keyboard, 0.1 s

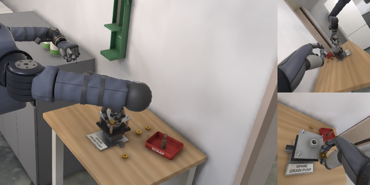R -13 828 1184, 0 100 1, 98 0 22, 16, tips 12 32 123, 24 61 124, 7 64 124, -10 43 56, -22 42 51. L -231 758 1515, 43 77 -47, -52 64 57, 0, tips 32 -78 95, 29 -109 121, 6 -40 64, -10 -38 59, -22 -37 55. Camera 958, 6 50 86, 99 -12 0

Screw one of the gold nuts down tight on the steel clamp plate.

R> e7 x15
